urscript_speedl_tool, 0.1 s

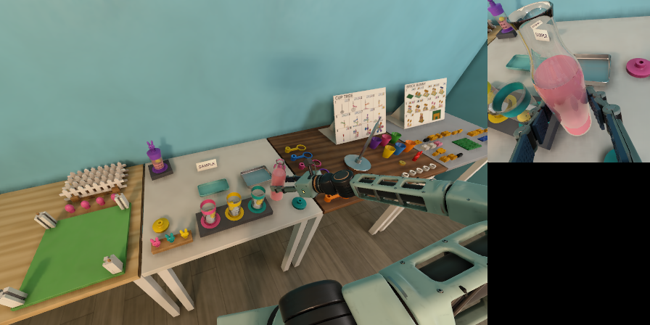R 154 619 558, -59 61 54, 68 0 73, 58. Base. Camera 740, 0 66 75, 100 0 0

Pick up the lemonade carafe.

speedl(in_tool([-0.004, -0.061, -0.070, -0.02, -0.68, 0.00]), a=5)
rq_move(172)
set_base([0.000, 0.000, 0.00])
